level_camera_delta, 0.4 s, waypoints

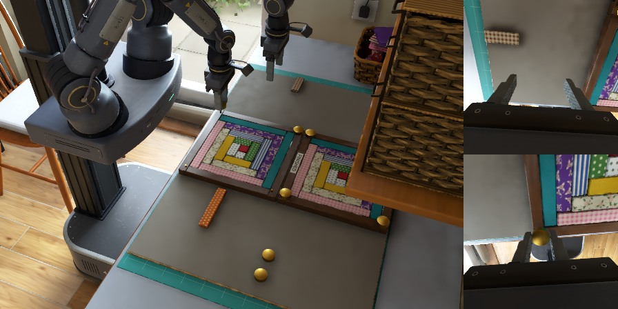R -38 903 1137, 0 100 0, -37 0 -93, 29. L 125 848 1231, 0 100 0, -37 0 -93, 79. Camera 1716, -1 70 71, 100 1 0

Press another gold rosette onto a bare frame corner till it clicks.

R497516500500500500471 L500500499500500500500
